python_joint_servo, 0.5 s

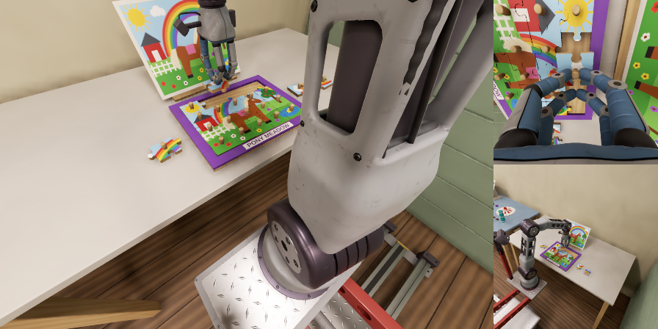R joints 12 6 109 0 65 -12, 745 -91 84, 0 -1 -100, 100 0 0, 7, tips 18 -11 147, 18 12 147, -18 6 146, -18 -6 146. Torso joints 124. Base. Camera 302 146 328, 49 -36 -79, -59 -81 0
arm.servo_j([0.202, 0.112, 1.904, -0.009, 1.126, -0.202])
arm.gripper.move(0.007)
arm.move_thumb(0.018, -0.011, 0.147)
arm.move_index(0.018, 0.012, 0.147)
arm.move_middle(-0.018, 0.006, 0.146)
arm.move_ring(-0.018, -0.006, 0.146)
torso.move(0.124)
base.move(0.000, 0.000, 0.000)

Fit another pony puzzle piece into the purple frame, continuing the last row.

arm.servo_j([0.144, 0.131, 1.973, 0.001, 1.035, -0.132])
arm.gripper.move(0.000)
arm.move_thumb(0.018, -0.005, 0.144)
arm.move_index(0.018, 0.001, 0.143)
arm.move_middle(-0.018, -0.001, 0.143)
arm.move_ring(-0.018, 0.002, 0.143)
